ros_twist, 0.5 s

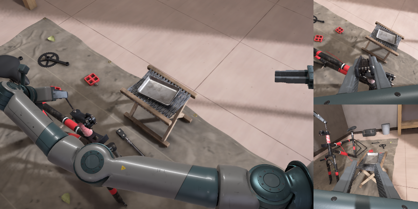R 649 -87 586, 33 91 -26, 85 -41 -33, 45. L 554 814 695, 56 -34 -75, -18 -94 29, 28. Camera -166 537 1596, 58 -7 -81, -11 -99 1

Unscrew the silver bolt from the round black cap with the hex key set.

right_twist: {linear: {x: 0.000, y: 0.000, z: 0.000}, angular: {x: 0.00, y: 0.00, z: 0.00}}
right_gripper: {position: 0.045}
left_twist: {linear: {x: 0.000, y: -0.002, z: -0.015}, angular: {x: -0.01, y: -0.01, z: -0.05}}
left_gripper: {position: 0.000}
